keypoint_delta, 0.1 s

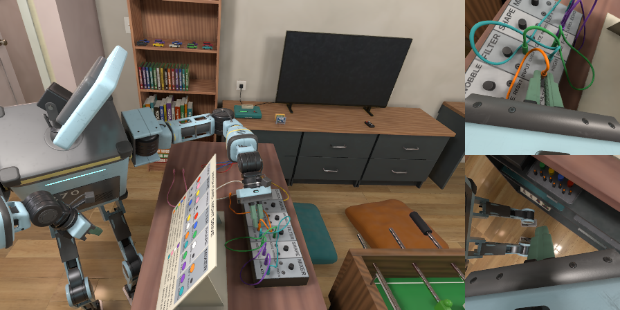R -379 721 613, 33 85 41, 78 0 -63, 0. L 133 712 669, 19 75 -64, -96 0 -28, 9. Base. Camera 781, 4 55 83, 100 -7 0

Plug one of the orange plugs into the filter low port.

R502500500496500502503500496 L501517499506505508489506503 B500500500
